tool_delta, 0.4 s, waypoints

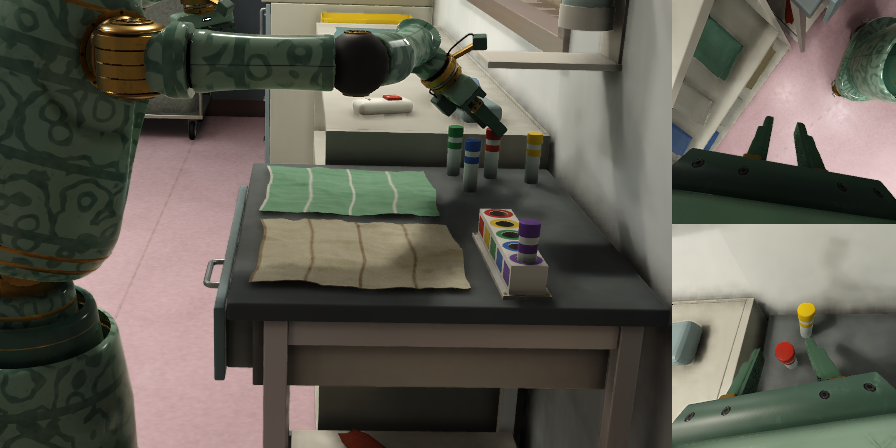R 285 381 1714, 70 68 21, 28 1 -96, 58. L -232 337 1914, 15 99 8, -87 17 -47, 30. Base. Camera 1258, 1 32 95, 100 -3 0

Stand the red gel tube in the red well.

R493501518500500500500 L500500500 B500500500
